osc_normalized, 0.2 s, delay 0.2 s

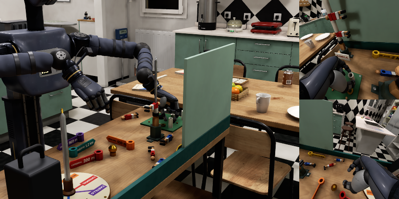R 561 -130 202, 7 40 -91, 99 -17 0, 16, tips 15 25 124, 15 69 125, 7 43 74, -10 40 66, -22 39 60. L 588 262 52, 26 -29 -92, -74 -67 0, 14, tips 15 -27 124, 16 -68 126, 6 -43 74, -10 -40 66, -21 -39 59. Base. Camera 1374 -966 600, -56 77 -30, 81 59 0

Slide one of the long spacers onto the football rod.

[0.000, 0.000, 0.000, 0.000, 0.000, 0.000, 0.66, 0.000, 0.000, 0.000, 0.000, 0.000, 0.000, 0.000, 0.000, 0.000, 0.000, 0.000, 0.000, 0.000, 0.000, 0.000, -0.001, 0.002, -0.002, 0.000, 0.000, 0.000, 0.93, 0.001, -0.017, 0.000, 0.000, 0.023, 0.000, 0.000, 0.000, 0.000, 0.000, 0.000, 0.000, 0.000, 0.000, 0.000, 0.000, 0.000, 0.000]
